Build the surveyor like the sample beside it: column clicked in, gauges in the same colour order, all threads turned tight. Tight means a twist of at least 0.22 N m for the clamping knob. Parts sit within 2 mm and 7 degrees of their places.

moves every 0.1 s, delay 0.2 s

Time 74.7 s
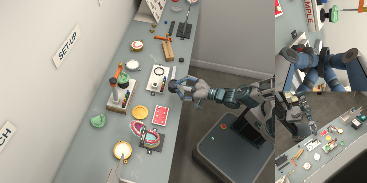C555 R549710402417528549520433572010t500484654i513500654m500514654r485500655e635631353

R500508500t498516490i491492495m491489494r527493482e494506500
Rt498516490i491492495m491489494r526493482e500500500
Rt498516490i491492495m491489494r526493482
Rt498516490i491492495m491489494r527493482
Rt498516491i491492495m491489494r527493482
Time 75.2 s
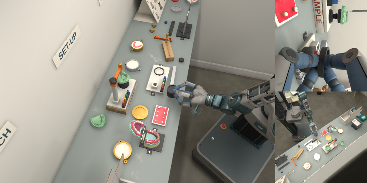C555 R549716402417527549520433571010t500484654i513500654m500513654r484500655e631635354

R500506500500500501500t498517490i491492495m491489494r526493482
R500516499t498517490i491492495m491489494r526493482e490513501
R500522499t498517490i491492495m491489494r527493481e487518501
R500522498501500501500t498516491i491492495m491489494r527493481
R500515499t498516491i491492495m491489494r527493482
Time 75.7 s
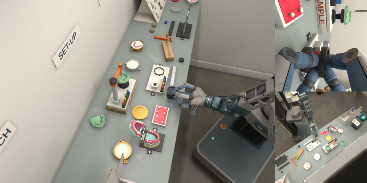C555 R549722402417527549521433572010t500484654i514500654m500514654r485500655e627639354

Rt498517490i491492495m491489494r526493482
Rt498517490i491492495m491489494r526493482
Rt498517490i491492495m491489494r526493482
Rt498516491i491492495m491489494r527493482
R500501500t498516491i491492495m491489494r527493482
R500502500t498517490i491492495m491489494r526493482
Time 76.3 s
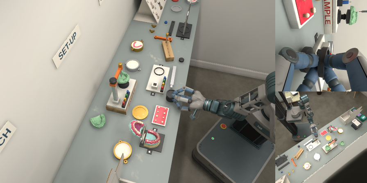C555 R549726401417526549521433571010t500484654i514500654m500514654r485500655e624643354

R500502500t498517490i491492495m491489494r526493482
R500502500t498517490i491492495m491489494r527493482
R500502500t498516491i491492495m491489494r527493482
R500502500t498516491i491492495m491489494r527493482
R500502500t498517490i490492495m491489494r526493482
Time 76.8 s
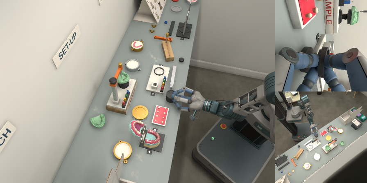C555 R548727401417526549521433571010t500485654i514500654m500514654r485500655e623645354

R500502500t498517490i490492495m491489494r526493482
R501499500t498517490i490492495m491489494r528493481
R501499501t498517490i490492495m491489494r528493480
Rt498517491i490492495m491489494r527493482
Rt498517491i490492495m491489494r526493483
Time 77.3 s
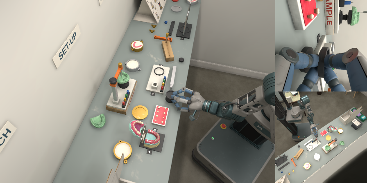C555 R548728401417526549521433571010t500485654i514500654m500514654r485500655e623645354

Rt498516491i490492495m491489494r526493482
Rt498515491i490492495m491489494r528493481
R500500500t499511494i493497497m496492496r520497488
Rt500503498i498498499m498498499r506498497
Rt500499500i501500500m500501500r499500500
Rt500497500i504500500m500503500r497500500
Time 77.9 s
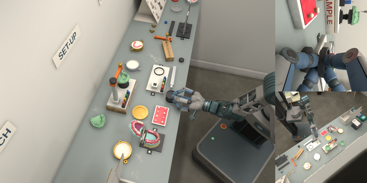C555 R548728401417526549521433571011t500484654i514500655m500514654r484500655e623645354

Rt500495500i507500500m500507500r495500500
Rt500491502i512500502m500512502r491500501
Rt500489502i513500502m500514502r490500501
Rt500494502i508500502m500512503r494500502
Rt500497501i503500501m500504501
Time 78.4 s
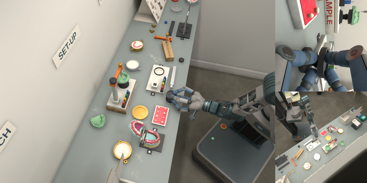C555 R548728401417526549521433571036t500473657i527500656m500527656r473500656e623645354

R500500500t500499501m500500501
Rt500499501r499500501
hold
Rm500499500
R500500500
hold
Rr498500500
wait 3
R507501496
R514500492t500501499
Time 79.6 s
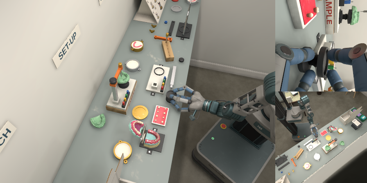C555 R548727401417526549521433571039t500471658i528500657m500529657r471500657e623645354

R517496490
R515490491r501500500
R512477494r501500500
R509464496t500493500i507500500m500507500r494500500e543475493
R504462499499500499500t500482500i518500500m500518500r482500500e550476494
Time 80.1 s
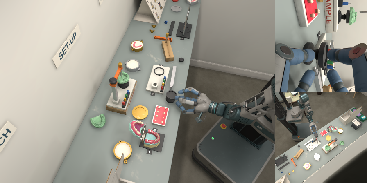C555 R556723397417526549521433571038t500472657i528500657m500529657r471500657e631641350

R499466500497500497500e545479495
R494479503490501489500t500489500e537483496
R491490505484502481500e525486497
R490495506480502476500e510490500
R488497506479502475500
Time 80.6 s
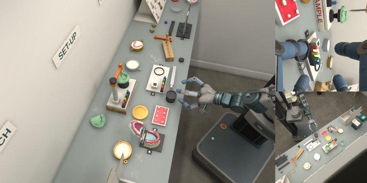C555 R555709398423544546513440579073t500454657i546500657m500546658r454500657e652630347

R488497507479503474500
R487498507480504474500
R486500508480505474500
R487501509481506473500
R487501509482506473500
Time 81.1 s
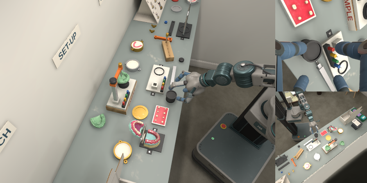C555 R549708401461589523497474597074t500453657i546500657m500546657r453500657e640631354

R487501508482505474500
R489502507485505478500
R492503506490504484500
R496502502495502491500
R499501501498501497500
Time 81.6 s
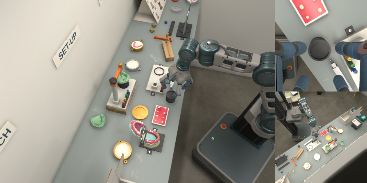C555 R544708404497600502500498600074t500453657i546500657m500546657r453500657e612639372

hold
hold
hold
hold
R500513499
R500525499
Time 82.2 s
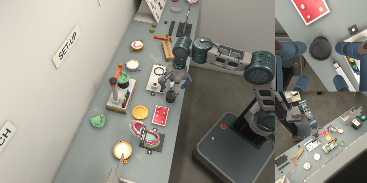C555 R544709404500600500501500600074t500453657i546500657m500546657r453500657e610640374

R500530499
R501529499500501499500
R501525499
R500520500500500500500t500505500i495500500m500494500r506500500
R500512500t500511500i489500500m500488500r512500500
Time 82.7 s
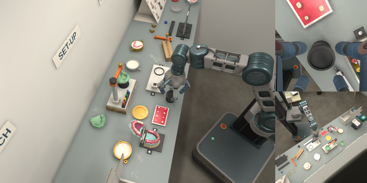C555 R544722404501600500501500600074t500453657i546500657m500546657r453500657e608643374

R500505500t500511500i489500500m500488500r512500500
R500501500t500504500i496500500m500497500r503500500
Rt500503499i494500498m500492498r507500498
Rt500510496i482500494m500481493r518500493
Rt500517493i472500488m500471487r528500487
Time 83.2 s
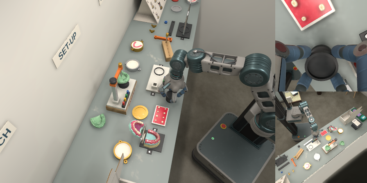C555 R544726404500600500501500600054t500463657i537500657m500537658r464500657e607644374

Rt500517493i472500488m500471487r528500488
Rr527500488
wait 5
R500498500
hold
hold
hold
hold
Re500493504
Re500488507
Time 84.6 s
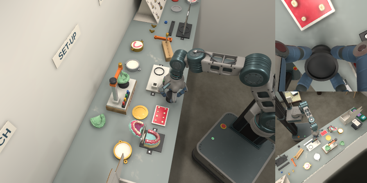C555 R544726404500600500501500600052t500465656i536500657m500536657r465500656e608644374

Re501488508
Re501490509
Re502491510
Re502492511
Re502493512
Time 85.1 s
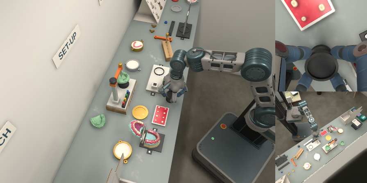C555 R544726403500600500501500600052t500465656i536500657m500536657r465500656e608638378

R500499500e502493513
Re503494514
Re503495514
Re503496514
Re503497515
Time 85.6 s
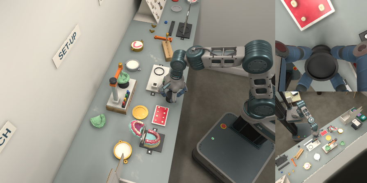C555 R544726404500600500501500600052t500465656i536500657m500536657r465500656e609635385

Re504498516
Re504499516
Re503500516
Re503500516
R500494500e504500513
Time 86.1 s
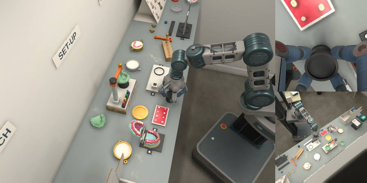C555 R544726404500600500501500600052t500465656i536500657m500536657r465500656e610634393

R500482500e507498507
R500471503500500502500
R498465509501500504500
R496462519503500508500
R493459530504500513500
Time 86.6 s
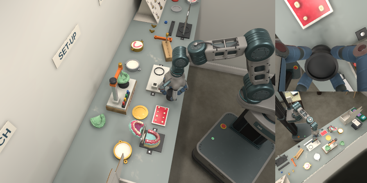C555 R544718404498600500501500600052t500465656i536500657m500536657r465500656e615632397

R492457539505500517500
R490460545506500519500
R488469548505500514500e515498517
R486484549500500499500e480509527
R485497549496500487500e450522534
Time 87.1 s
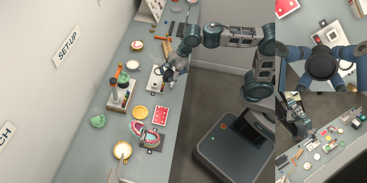C555 R538696426470595509502491600052t500465656i536500657m500536657r465500656e627629402

R486507541495500484500e446531534
R490510533496500486500e453536532
R491509527497500488500e455543529
R492513522497500490500e462542521
R494521514498500495500
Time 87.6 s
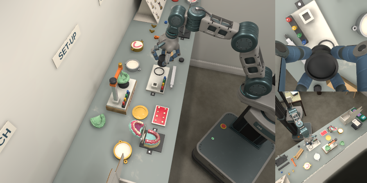C555 R533698446493600502501498600052t500465656i536500657m500536657r465500656e602646420

R497521508t500515495i472500487m501471487
R500511504
hold
hold
hold
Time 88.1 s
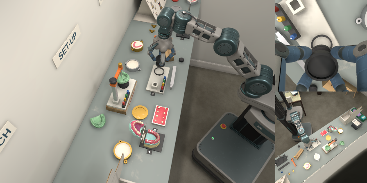C555 R532707451500600500501500600052t500465656i536500657m500536657r465500656e597652423

hold
R500507499
R500516499e500497494
R500523499501500500500e500497493
R500524499e500497497
